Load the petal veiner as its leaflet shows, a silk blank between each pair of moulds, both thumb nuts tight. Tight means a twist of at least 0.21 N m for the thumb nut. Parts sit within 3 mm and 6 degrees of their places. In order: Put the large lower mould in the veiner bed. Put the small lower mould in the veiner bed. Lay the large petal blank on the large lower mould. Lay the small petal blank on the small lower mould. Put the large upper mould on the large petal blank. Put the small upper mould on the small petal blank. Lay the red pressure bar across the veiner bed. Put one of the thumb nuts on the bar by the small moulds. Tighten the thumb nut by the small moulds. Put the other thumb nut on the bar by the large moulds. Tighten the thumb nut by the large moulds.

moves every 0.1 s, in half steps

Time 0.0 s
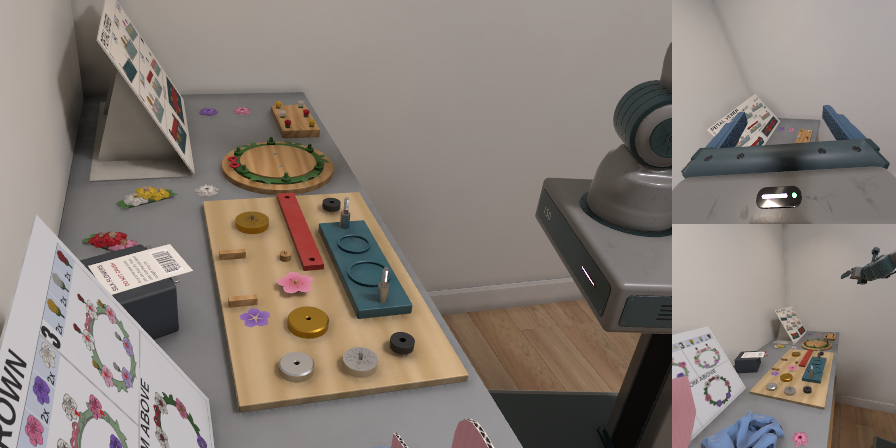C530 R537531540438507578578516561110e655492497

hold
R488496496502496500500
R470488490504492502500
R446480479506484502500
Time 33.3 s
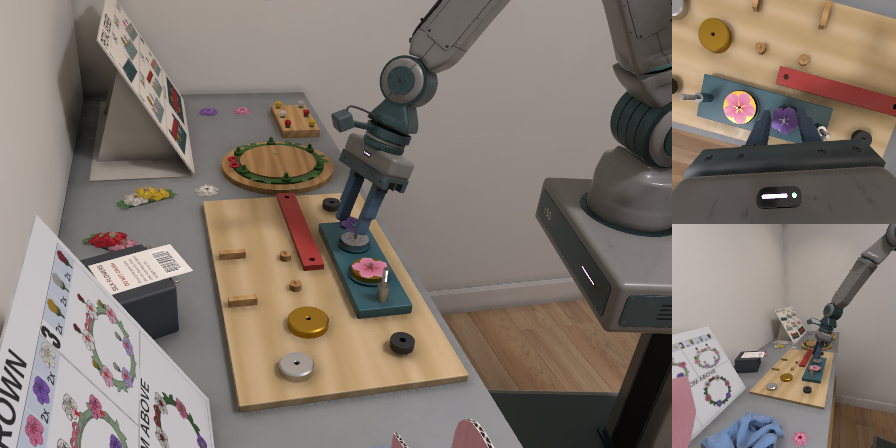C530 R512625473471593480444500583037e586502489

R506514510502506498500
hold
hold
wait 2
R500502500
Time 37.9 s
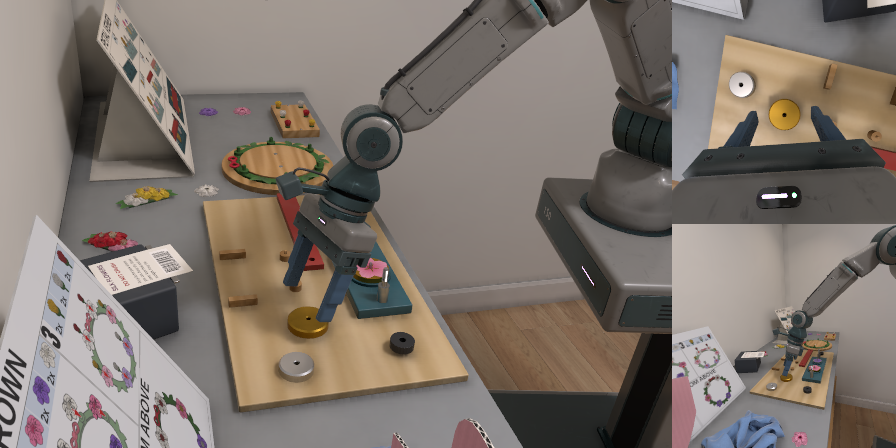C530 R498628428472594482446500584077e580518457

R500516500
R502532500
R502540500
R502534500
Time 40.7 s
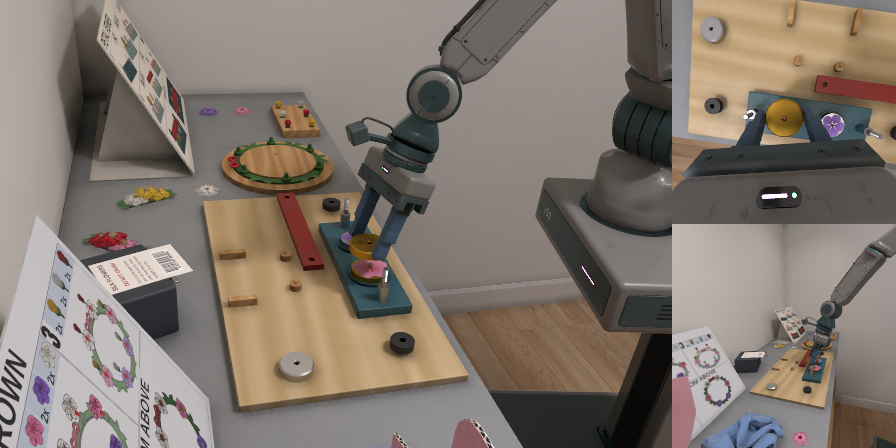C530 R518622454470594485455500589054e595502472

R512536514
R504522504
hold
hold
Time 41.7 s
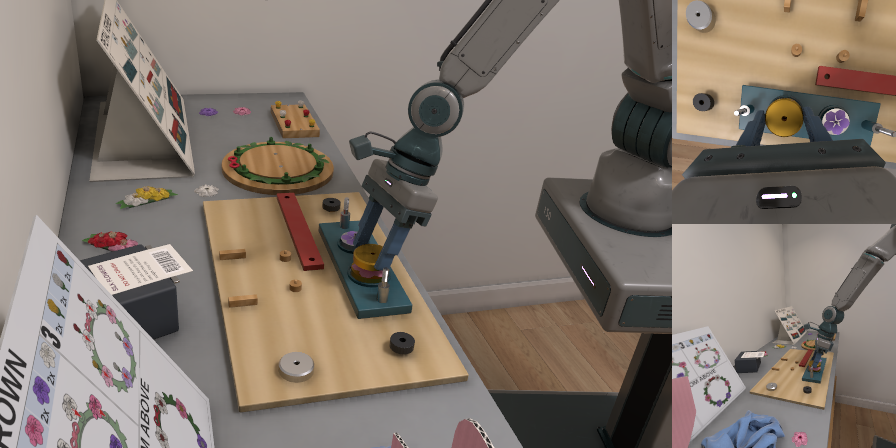C530 R520627455470594485455500589054e592503473

R502508502
R500510500
R500512500
R500512500
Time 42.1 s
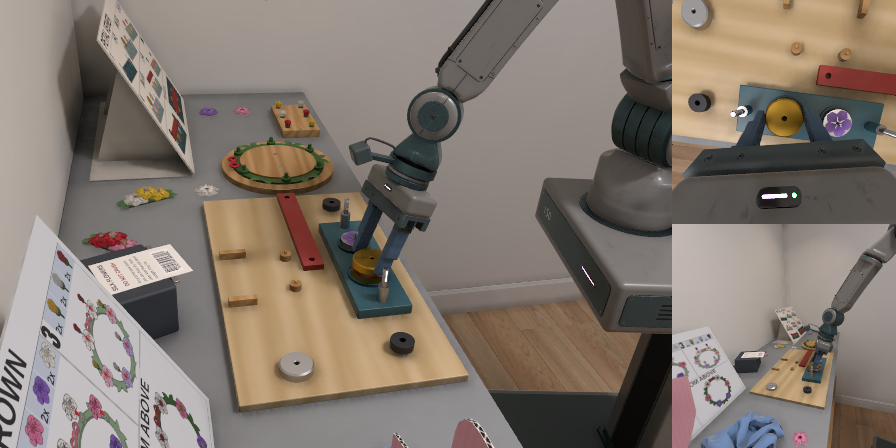C530 R519628455469594485455500589054e590503473

R502512500
hold
hold
R500498500
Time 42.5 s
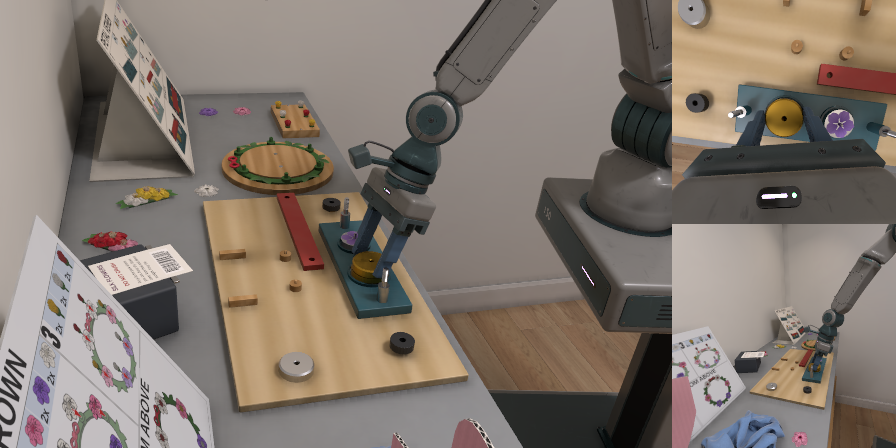C530 R519630455470594485455500589054e589504473

hold
hold
hold
R500500500500500500511
hold
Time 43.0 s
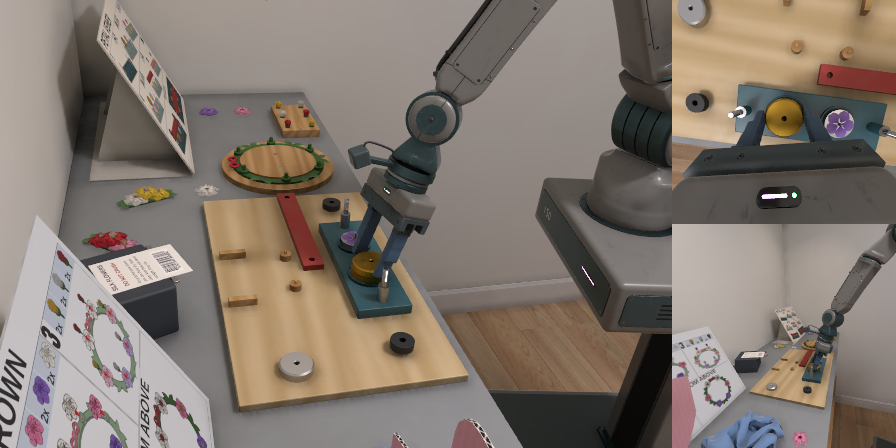C530 R519630455470594485455500589054e589504473

hold
hold
R500498500
R502480500
R502458500
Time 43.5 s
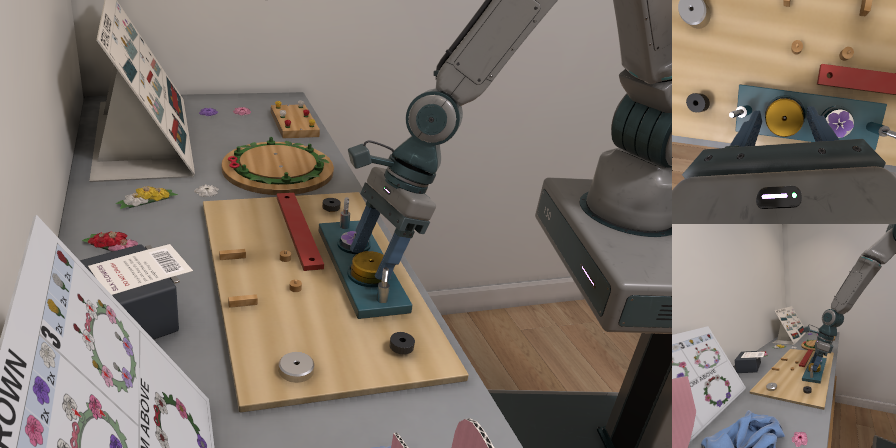C530 R519629455470594485455500589065e590504473

R500444494
R492446486500498500500
R478460460500496500500
R465476432500494500500
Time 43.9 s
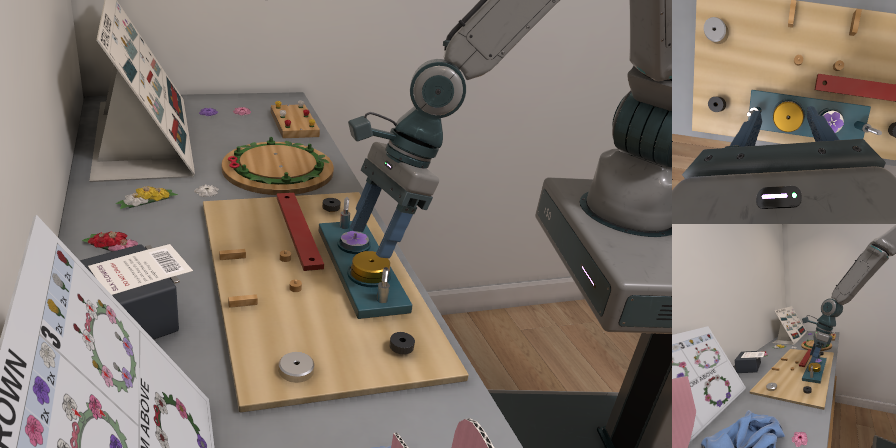C530 R518618451470594484454500589065e597501471

R455490407500492500500
R449498399500488500500
R449500399500488502500
R447502399498488502500
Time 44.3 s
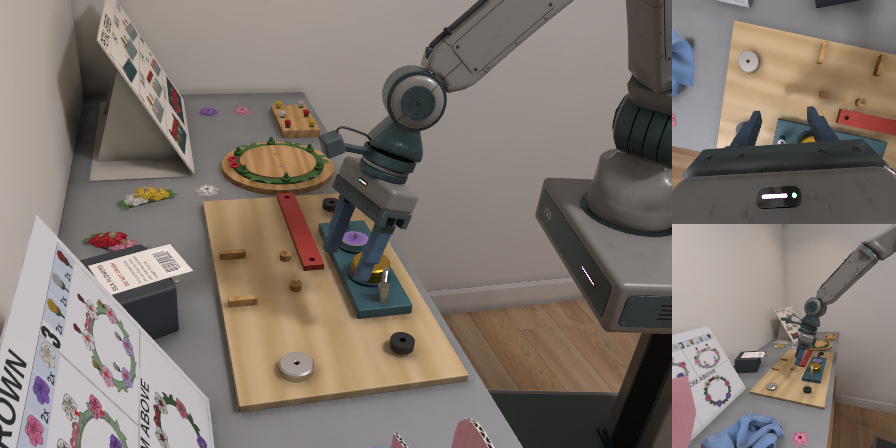C530 R508617432471594483448500585065e592508460

R449508397498488502500
R449516399498488502500
R457530412500488500500
R465542430500490500500
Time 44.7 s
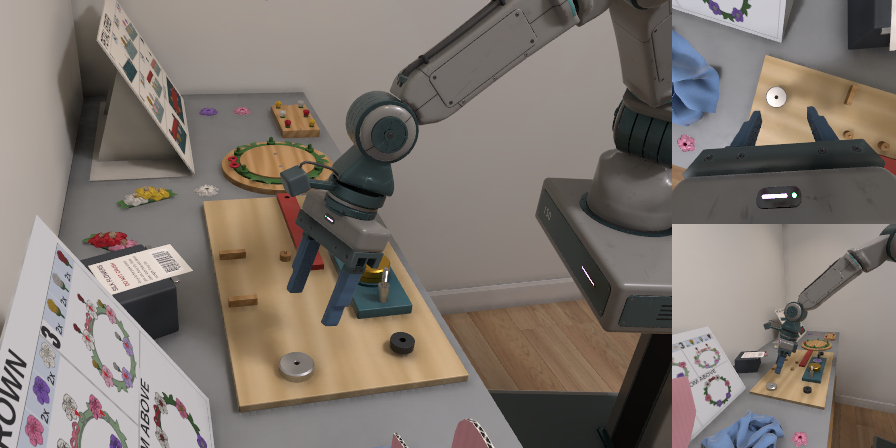C530 R498620412472594480441500580065e585519449

R476546458
R486540478498498502500
R496524494
hold
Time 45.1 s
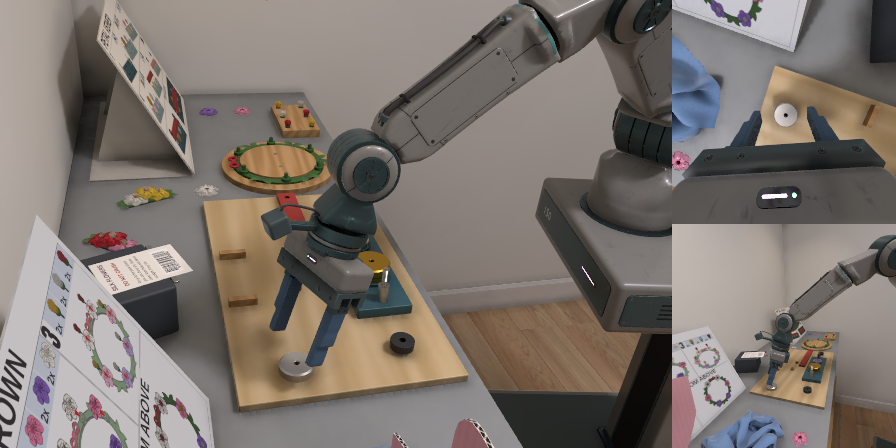C530 R495628406473594479439500579065e580526445

hold
R500498500
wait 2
R500516502
R502534502
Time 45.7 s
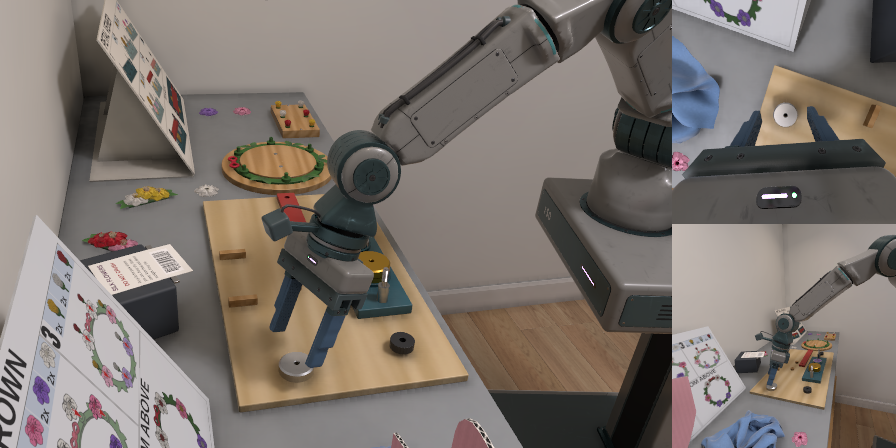C530 R495629406472594479439500579065e580526445

R502542502
R502534502
R500522502
R500514502
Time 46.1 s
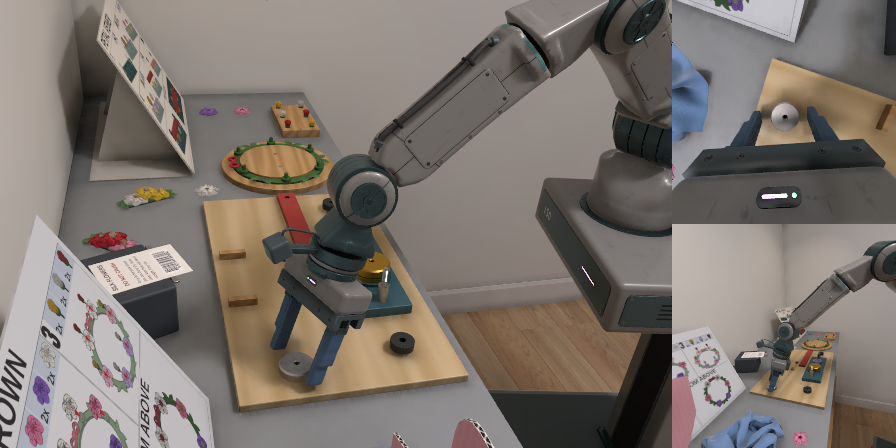C530 R495636406472594479439500579065e578529445

R500508500
hold
R500500500
R500498500500500500470
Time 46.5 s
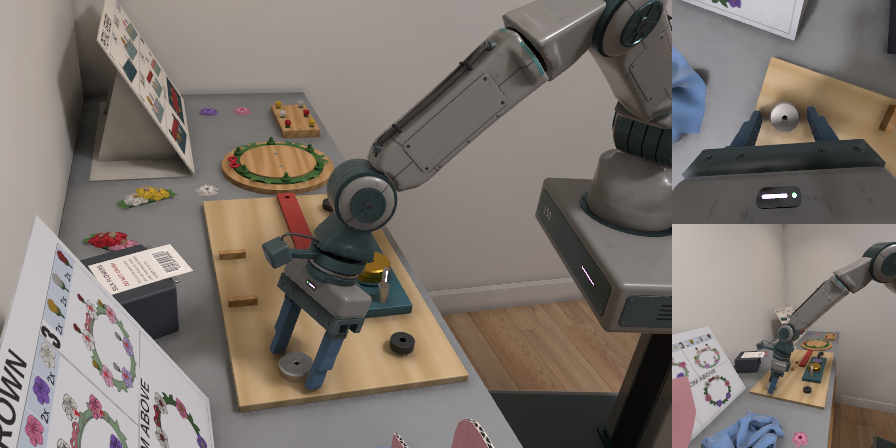C530 R495637406472594479439500579065e577530444

hold
hold
hold
hold
R500500500500500500493
R500500500500500500504
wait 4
R500480504
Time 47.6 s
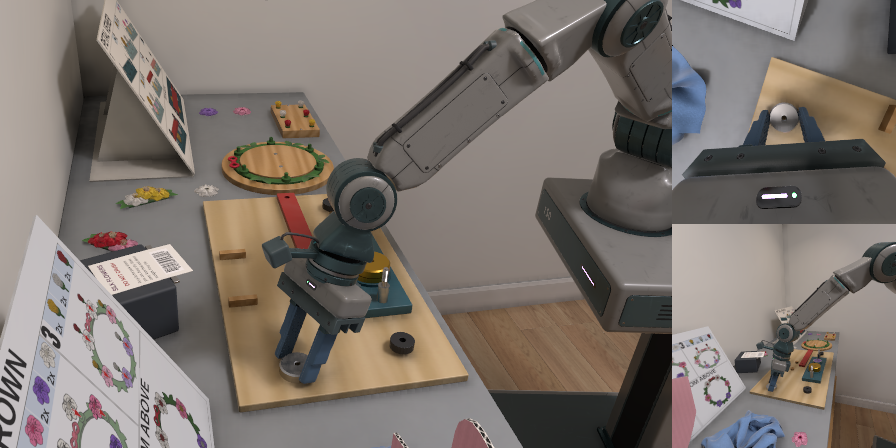C530 R495637406473594479439500579042e577530444

R502458512500502500500
R510442536500506500500
R517444562500508500500
R523456584500512500500
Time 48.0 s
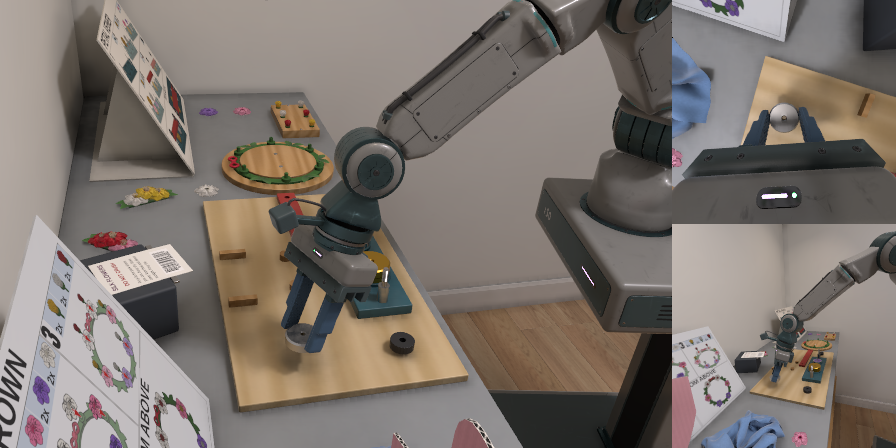C530 R497628412472594480441500581042e582522448

R527472598500514500500
R529486604500516500500
R529494604500516498500
R529498604500516498500
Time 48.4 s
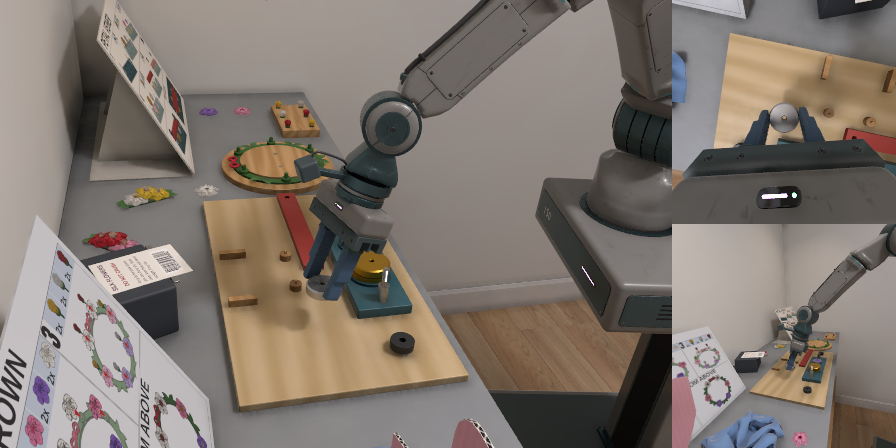C530 R503624433470594482450500587042e586512458

R529498604500518500500
R531498604502518500500
R531500604502516500500
R529502602500514498500e505474558
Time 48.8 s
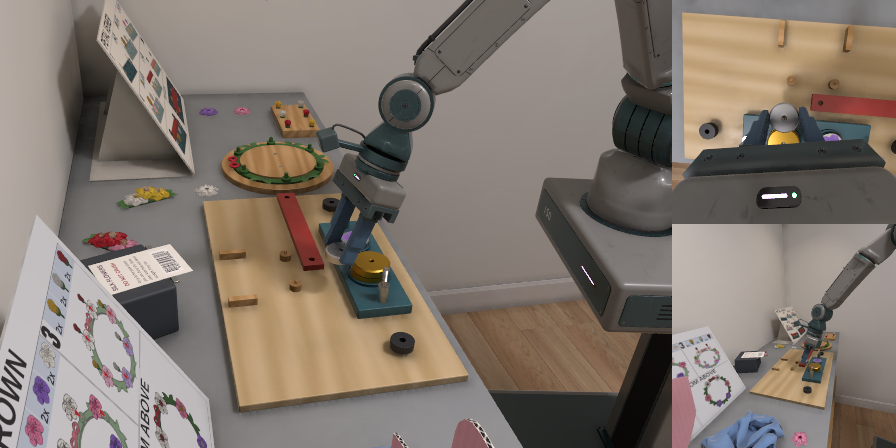C530 R509623454468594486461500592042e589506468

R527500600500514498500e505476562
R523500588500510500500e505482552
R521504572500508500500e504488540
R513510548
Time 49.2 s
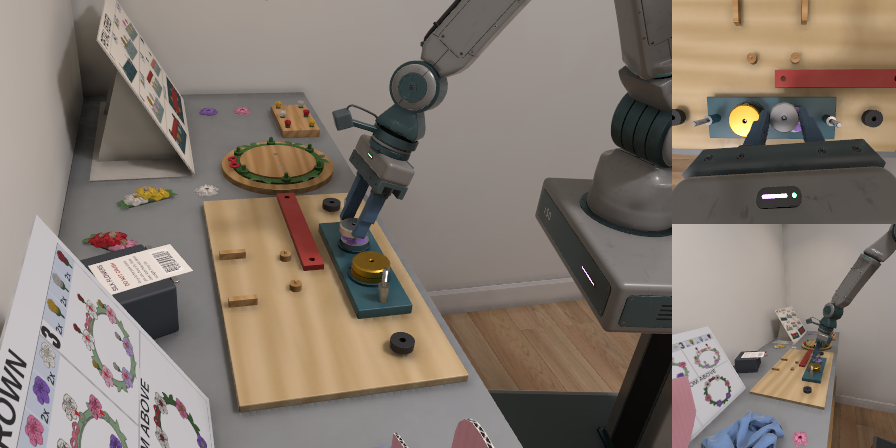C530 R513624472467594488468500595042e590502479

R508516526
R502512510502502500500
R502506502
R500500500500500500500
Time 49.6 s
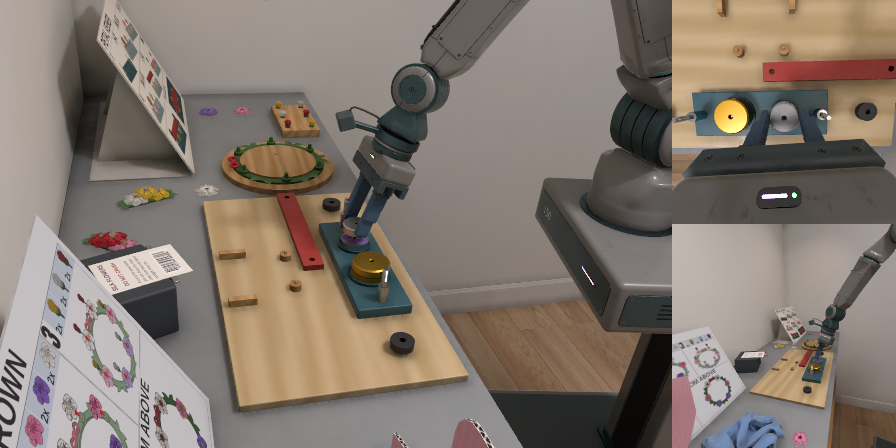C530 R514626475467594490469500595042e589502481

hold
hold
hold
hold
R500500502
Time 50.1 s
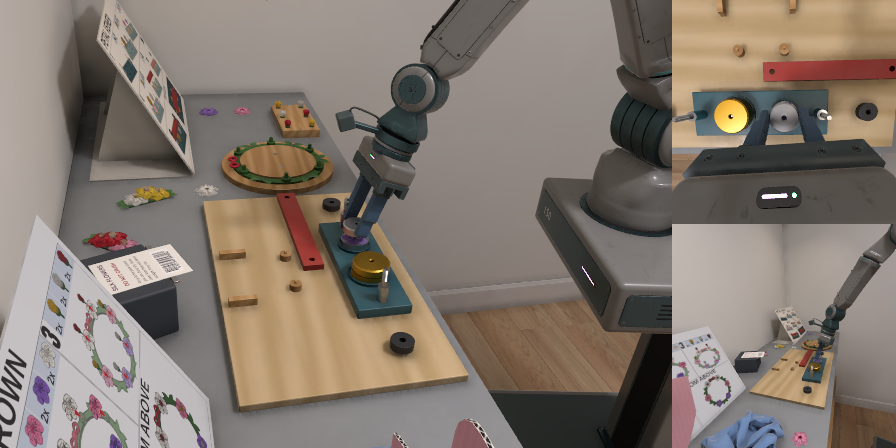C530 R514626475467594489469500595042e588502481

R498504502
R498506502
R500508500
R502508500
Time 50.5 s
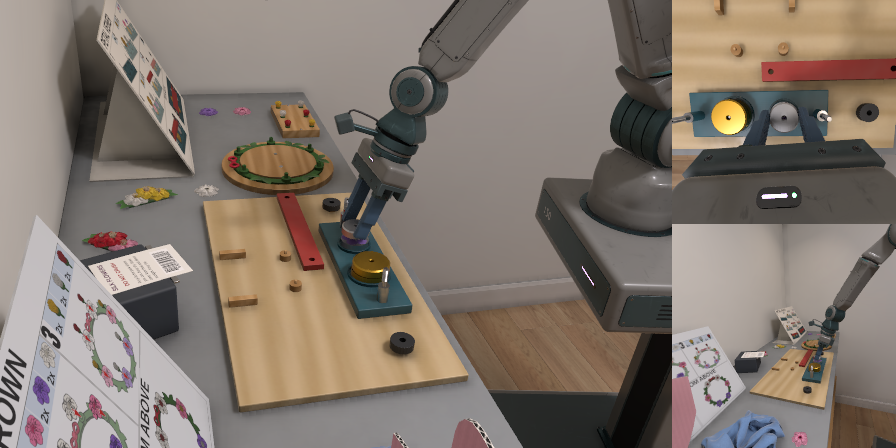C530 R514627476467594489469500595042e587503482

R502508500
R500508500
R500510500
R500510500
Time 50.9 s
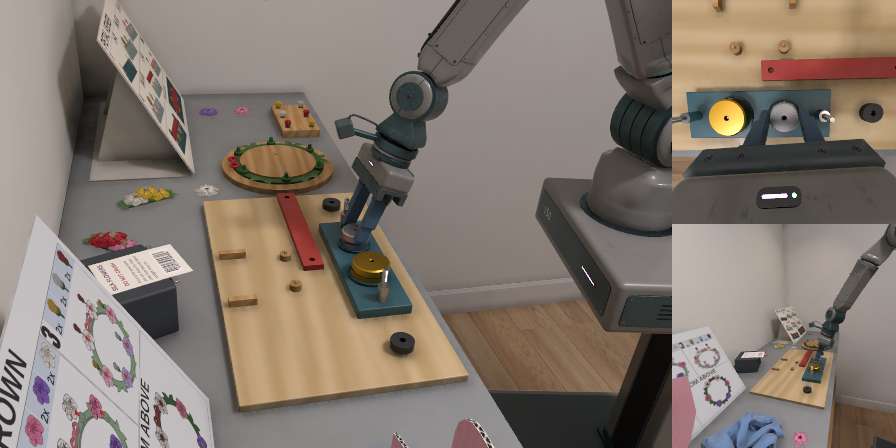C530 R514629475467594489469500595042e586503482

R500508500
R500504502
hold
hold
R500500500
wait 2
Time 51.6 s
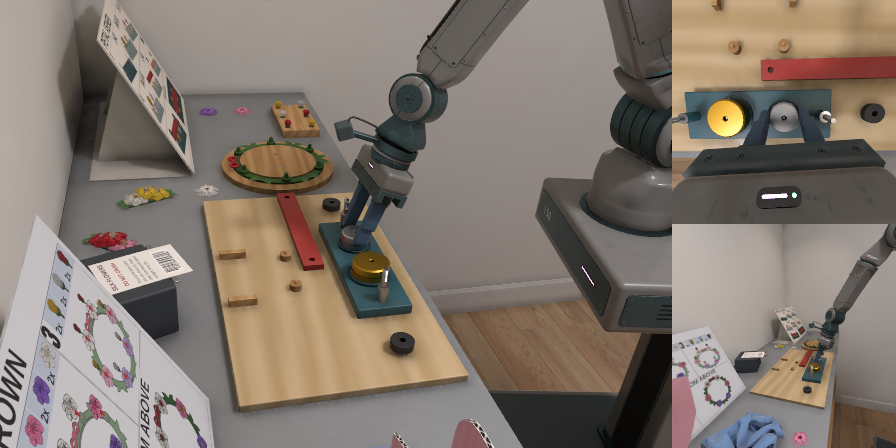C530 R514630475467594489469500595042e585504483

hold
R500500500500500500511
hold
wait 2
R500498500
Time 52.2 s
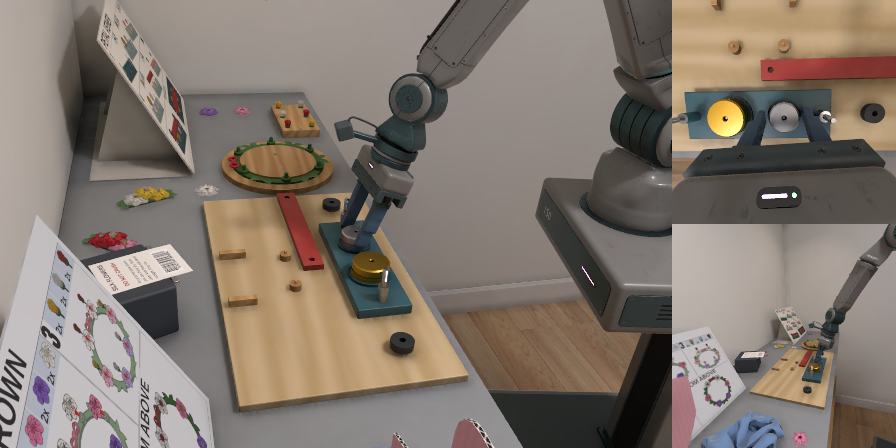C530 R514630475467594489469500595053e585504483

R500482502
R500460502
R498446502500486500500
R494446506502466498500
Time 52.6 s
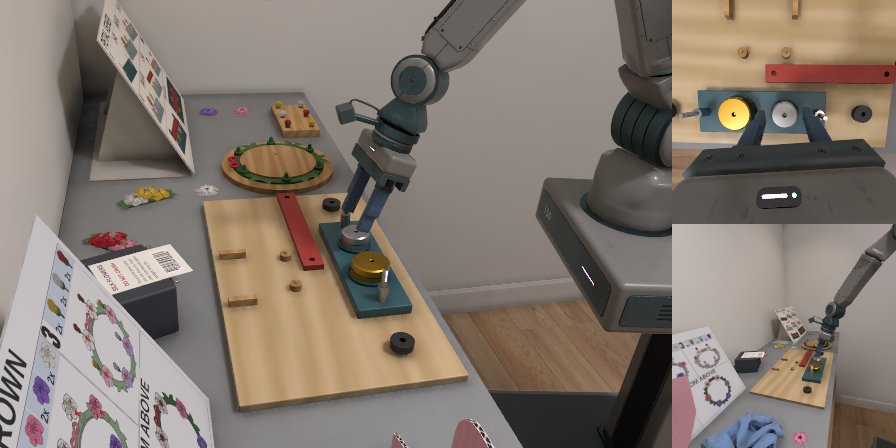C530 R514622476468594487463500593053e590501482

R488462516502444496500
R482476520502426494500
R480490522504416494500
R480494522504414494500
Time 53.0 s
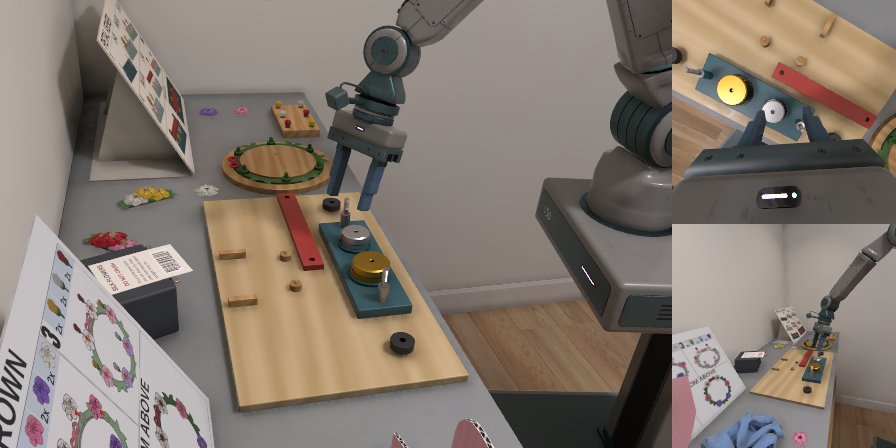C530 R511617479479595477427500568053e587501490

R482498520504414496500
R482498520506414498500
R484500518506414498500
R486500518506414498500
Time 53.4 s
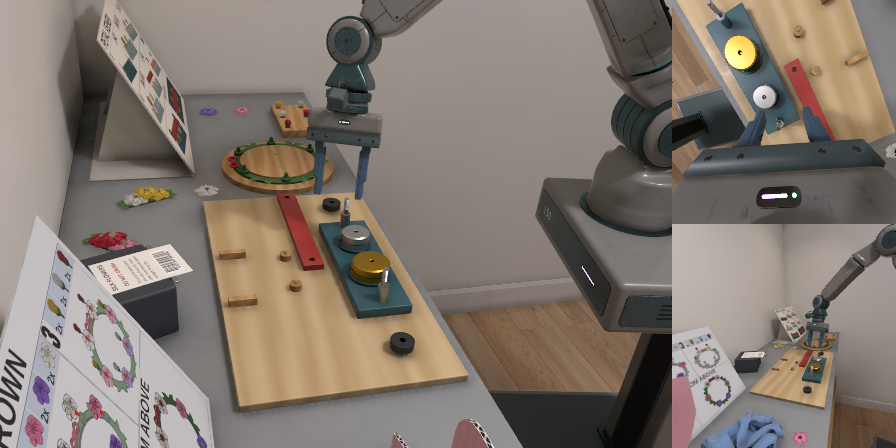C530 R507617483498597474400500506053e579506495

R486502518506414500500
R484502518506414502500
R486500518506414502500
R486500516506414502500
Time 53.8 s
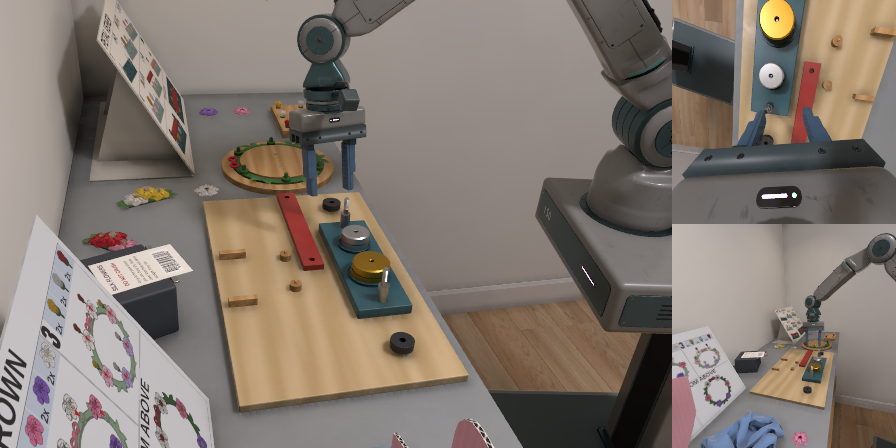C530 R504617487511598481415500448053e572511497

R486502518506414504500
R486502516504414506500
R484502516504414506500
R486502518504414506500
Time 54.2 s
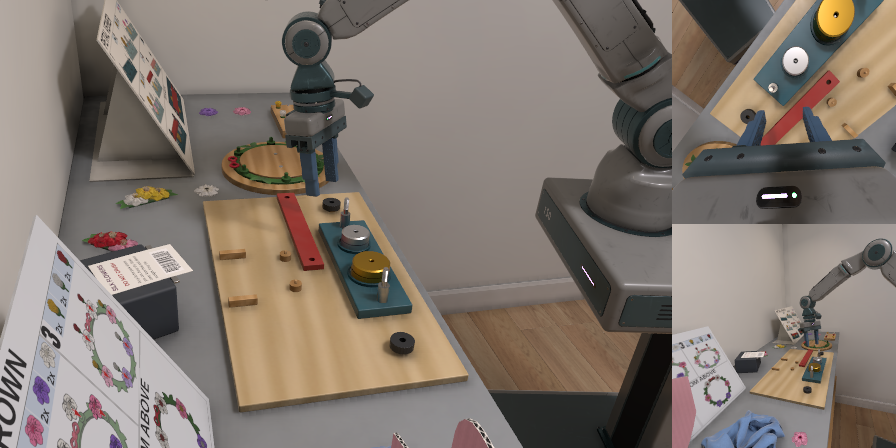C530 R501617491516599493460500408053e568515499

R486504516502414506500
R486504516500414506500
R484504518500416506500
R484506518500416506500
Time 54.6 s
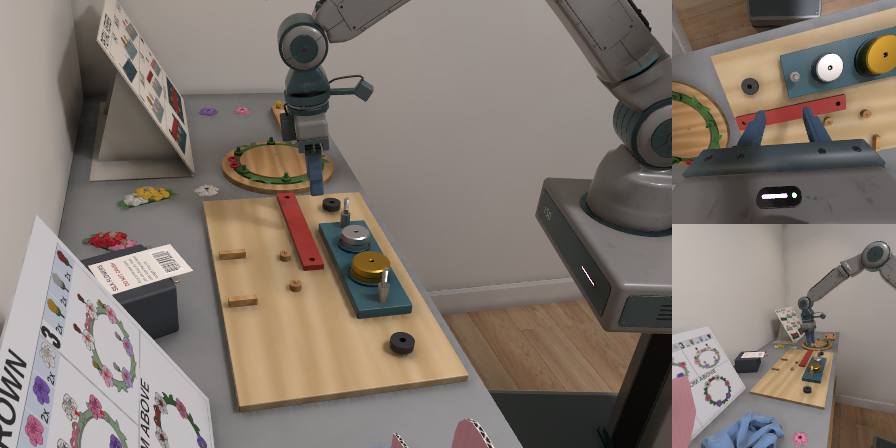C530 R498618494513599501512500401053e566516501

R484506516498414506500
R486508518496414506500
R486508518496414506500
R486510518496414506500
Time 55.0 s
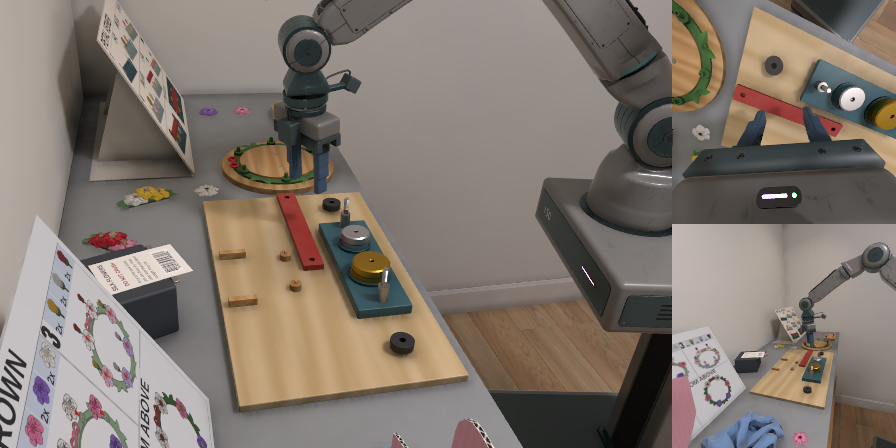C530 R495620498506600506572500430053e566517506

R484512516494414504500
R484514518494414504500
R484518516494414502500
R486524514494414502500
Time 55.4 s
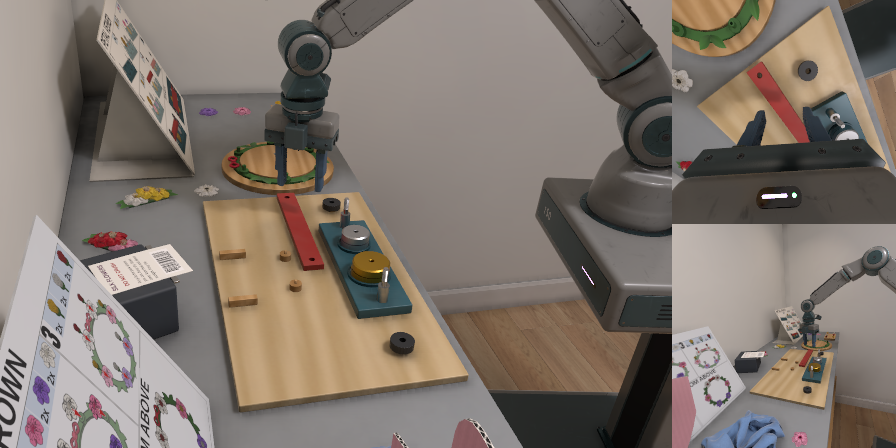C530 R492623501501600503599499484053e565519513

R490530510494422500500
R494530508494432500500
R498522504496456500500
R498510502498480502500
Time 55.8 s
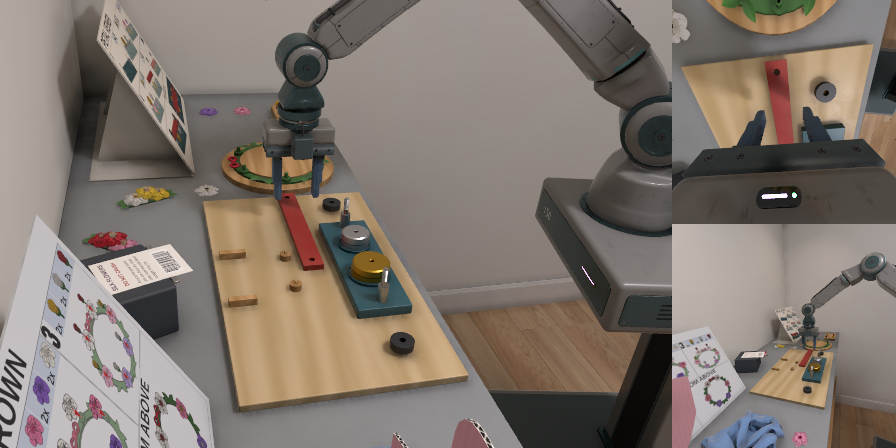C530 R490628502500600500597499523053e563523520

hold
R500498498
hold
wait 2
R498518498
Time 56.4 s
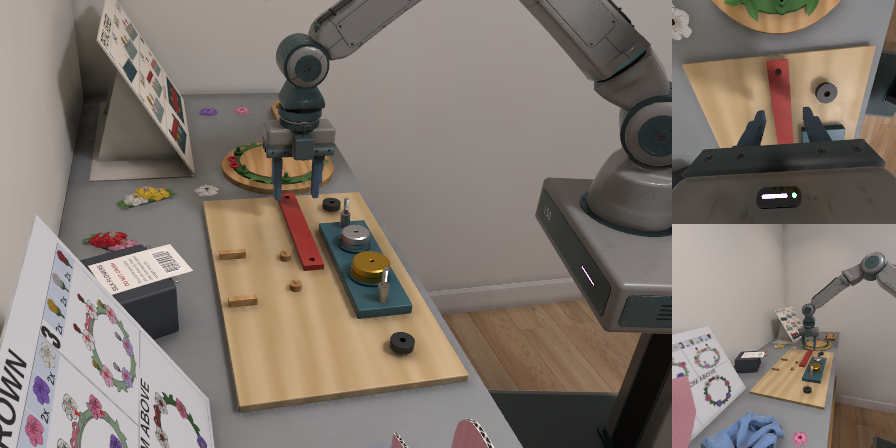C530 R490628502500600500597500525053e563523520

R494538498
R494546498
R498538500
R500526500500502500500
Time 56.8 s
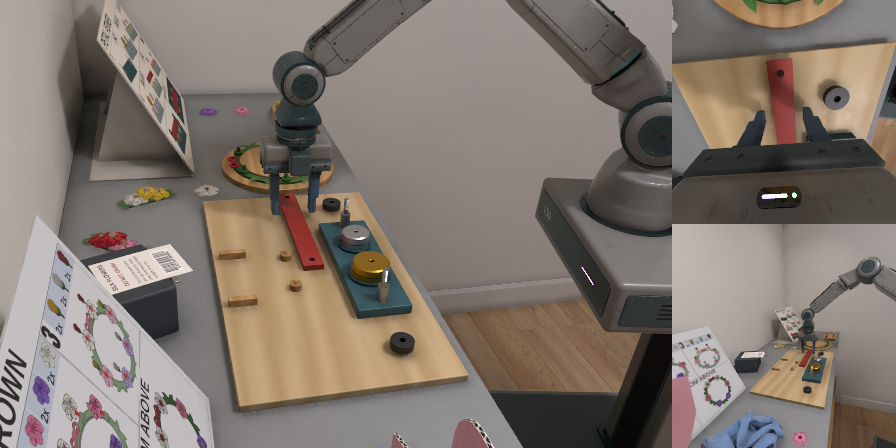C530 R489636502500600500597500525053e560527520

R500516500
hold
hold
R502500500500500500467
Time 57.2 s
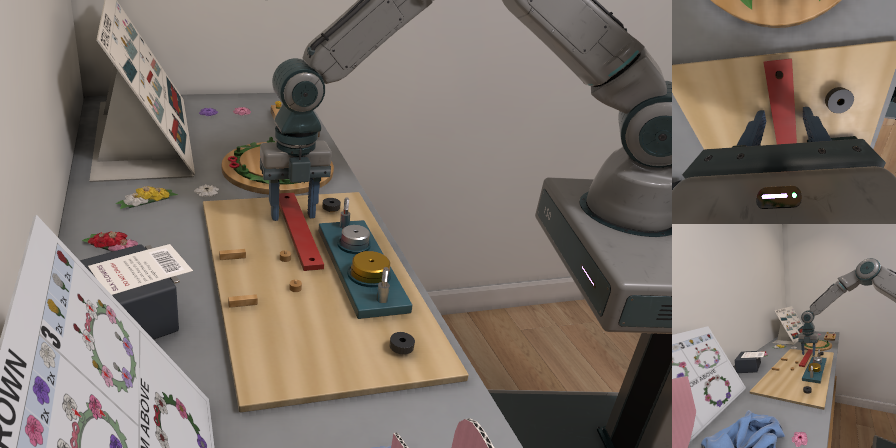C530 R489638502500600500597500524053e559528520

R500500500
hold
hold
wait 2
R502478500
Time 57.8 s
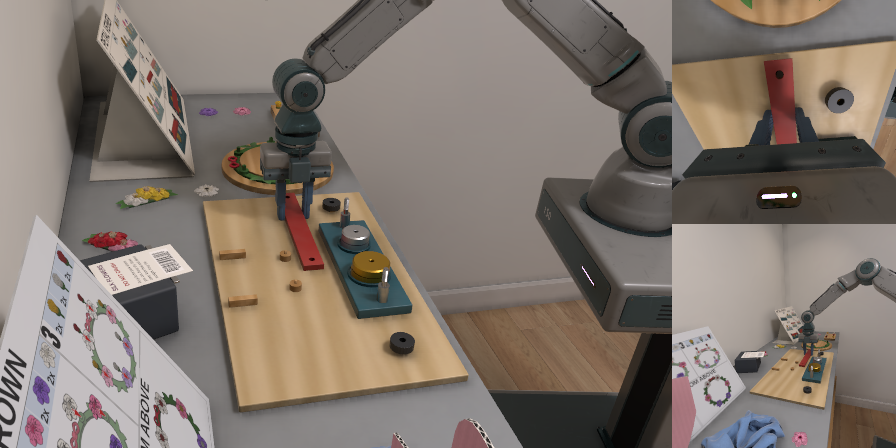C530 R489638502500600500597500524032e559528520

R504456498
R510436488
R520432480
R532436466
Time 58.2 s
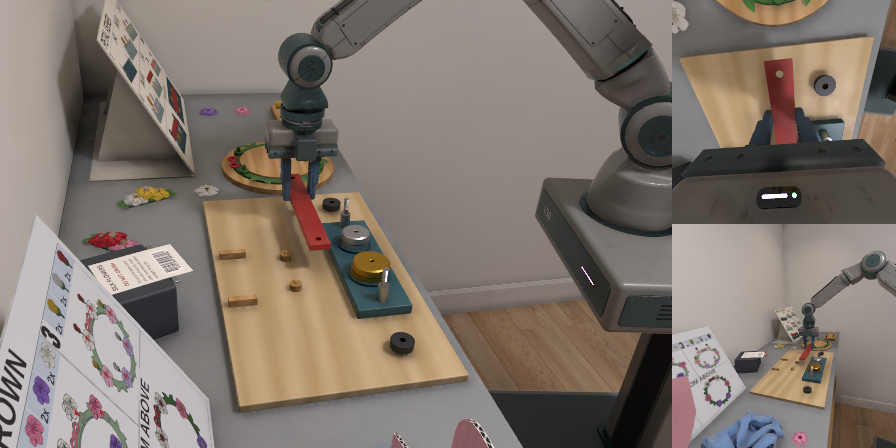C530 R492626499500600500597500524032e564522518

R544446456
R553460447
R559470443
R563478439
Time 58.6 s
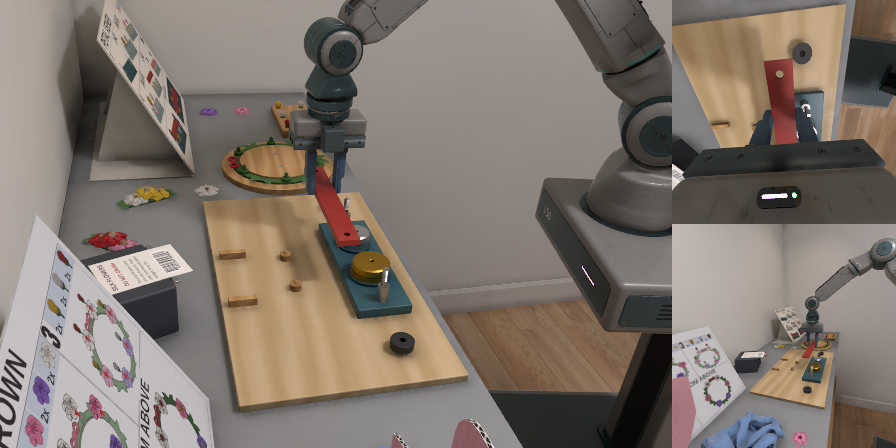C530 R503618488500600500597500524032e572512514

R563486439
R557494443
R549500451
R532508468
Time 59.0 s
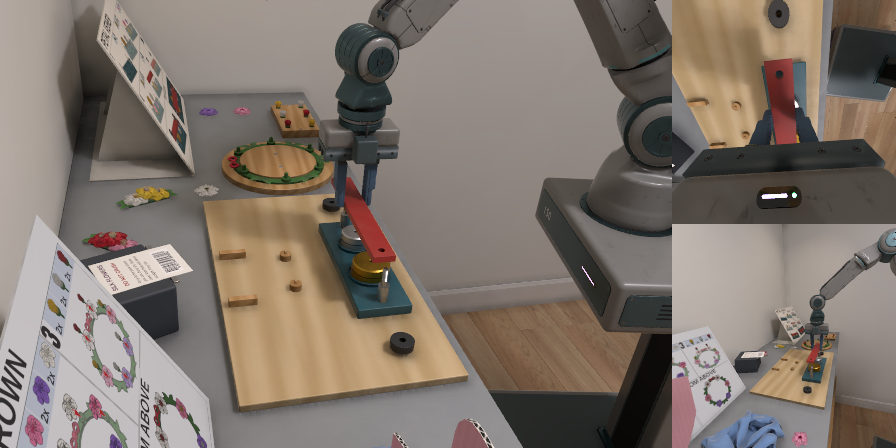C530 R514617477500600500597500524032e578507508

R518514482
hold
R502504498
hold
hold
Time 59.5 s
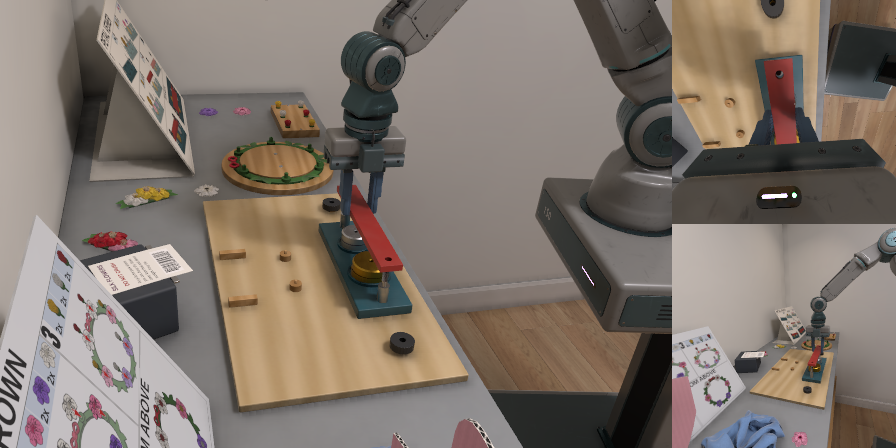C530 R515619476500600500597500524032e578507507

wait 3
R500500500498498500500
R498502500
R498504500
R498508500
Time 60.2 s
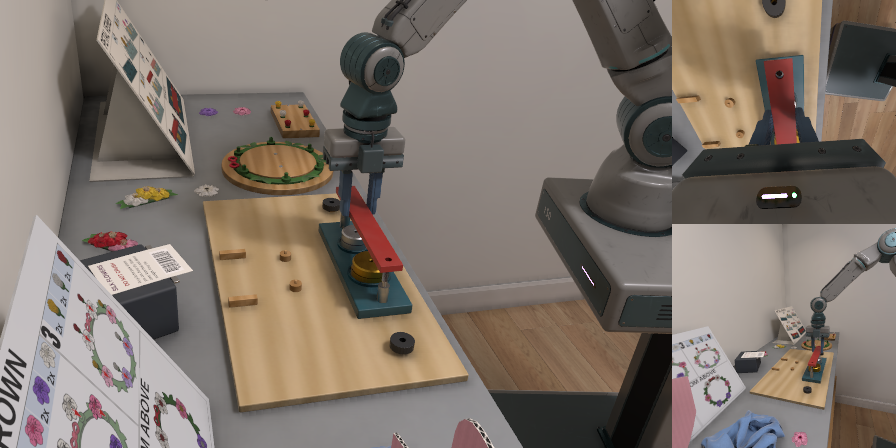C530 R515620476500600500597500525032e577507508

R500510500
R500510500
R500510500
R500510500
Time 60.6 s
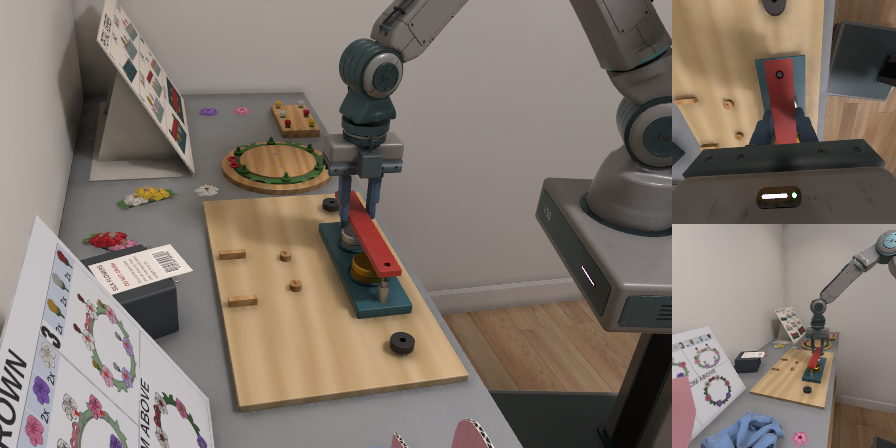C530 R515622476500600500597500525032e576508507

R500510500
R500510500
R500510500
R500510500500500500500
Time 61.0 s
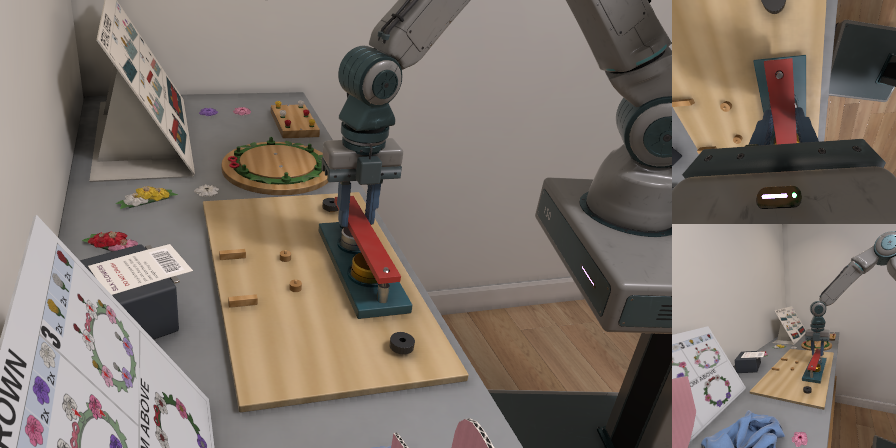C530 R515624476500600500597500525032e575509507

R500510500
R502510500
R502510500
R500510500
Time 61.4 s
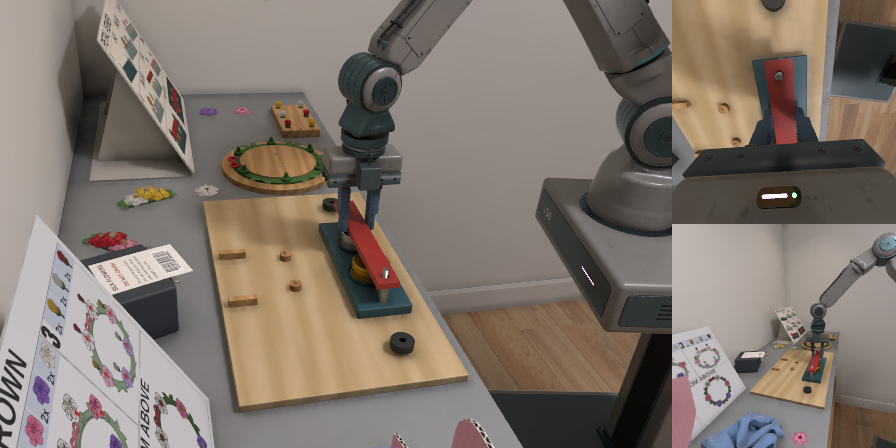C530 R515627476500600500597500524032e574510507

R500508500
R500504500
hold
hold
R500498500
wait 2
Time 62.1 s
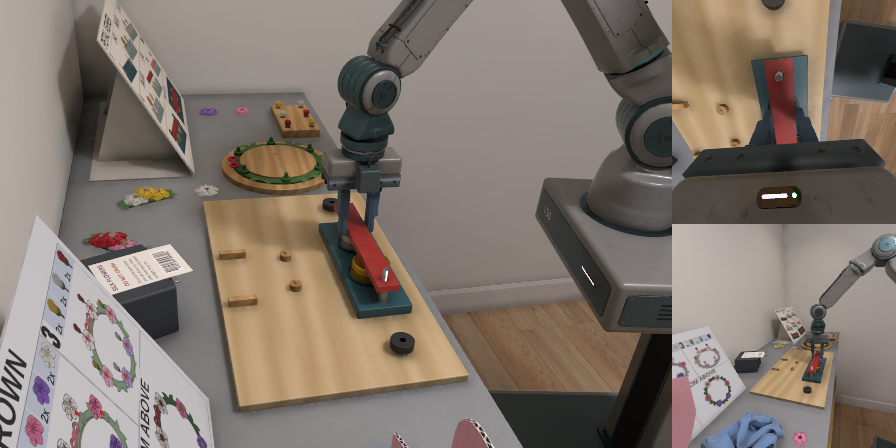C530 R515628476500600500597500525032e573511507

hold
R500500500500500500510
hold
hold
hold
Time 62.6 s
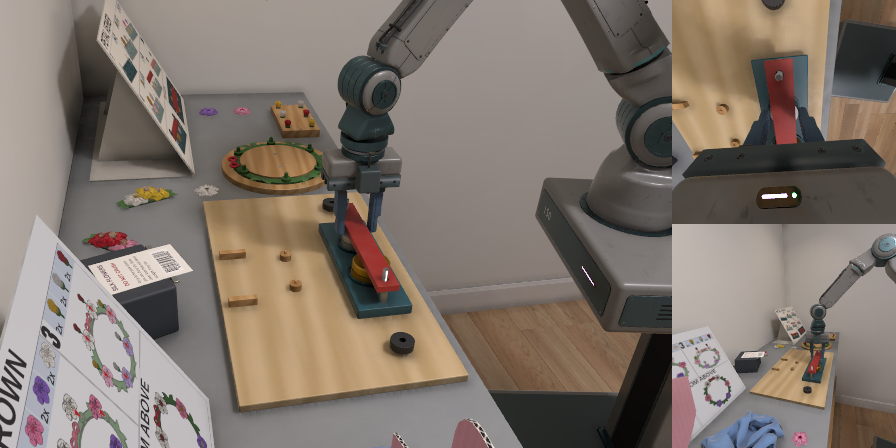C530 R515628476500600500597500525042e573511507

R500494500
R500476502
R500464506502498500500
R496464516504490500500
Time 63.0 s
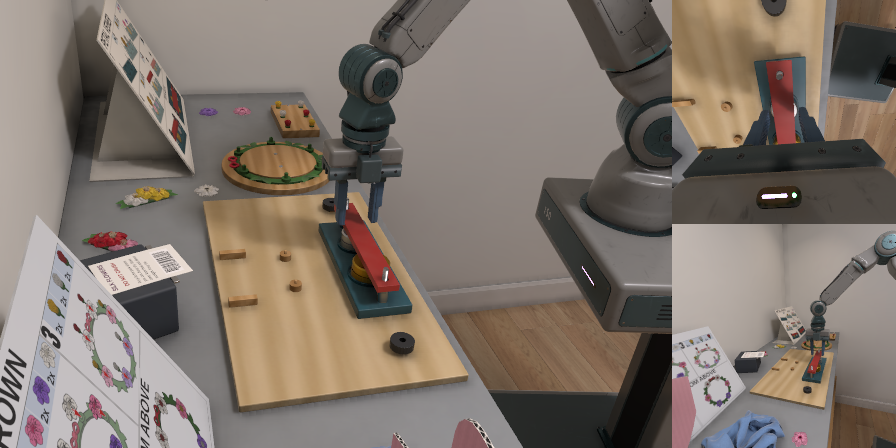C530 R515623477500600501597500526042e575509507

R492474532506478502500
R485486552510462504500
R483494564512450506503
R481500564514444508500
